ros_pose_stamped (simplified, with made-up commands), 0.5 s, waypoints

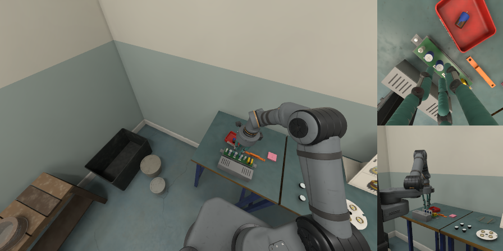R 489 128 77, 0 0 -100, 100 -4 0, 26. Camera 6 205 808, 55 30 -78, 48 -88 0
pose: {position: {x: 0.4891, y: 0.1280, z: 0.0769}, orientation: {x: 0.720, y: 0.694, z: 0.002, w: 0.001}}
gripper: {position: 0.0262}

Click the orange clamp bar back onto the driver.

pose: {position: {x: 0.5320, y: 0.0489, z: 0.0869}, orientation: {x: 0.719, y: 0.695, z: 0.000, w: 0.000}}
gripper: {position: 0.0402}
